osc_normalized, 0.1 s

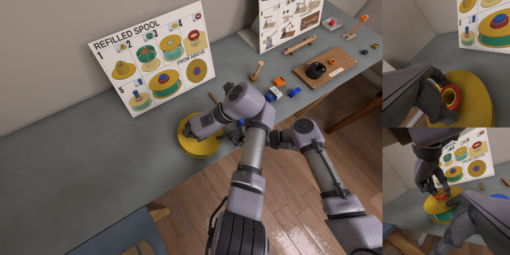R 555 142 57, -58 61 -54, 74 67 -2, 73, tips 15 -12 123, 26 107 124, 5 43 74, -11 40 66, -27 38 60. L 606 257 78, 1 0 -100, 34 -94 0, 66, tips 15 -6 124, 24 -88 126, 5 -87 126, -11 -40 66, -27 -38 59. Base. Camera 369 246 646, 39 7 -92, 16 -99 -1

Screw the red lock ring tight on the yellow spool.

[0.000, 0.000, 0.000, 0.000, 0.000, 0.000, -0.52, 0.000, 0.000, 0.000, 0.000, 0.000, 0.000, 0.000, 0.000, 0.000, 0.000, 0.000, 0.000, 0.000, 0.000, 0.000, -0.003, -0.002, 0.001, 0.005, 0.001, 0.127, -0.06, 0.000, 0.000, 0.000, -0.003, 0.021, 0.000, 0.000, 0.006, 0.000, 0.000, 0.000, 0.000, 0.000, 0.000, 0.000, 0.000, 0.000, 0.000]
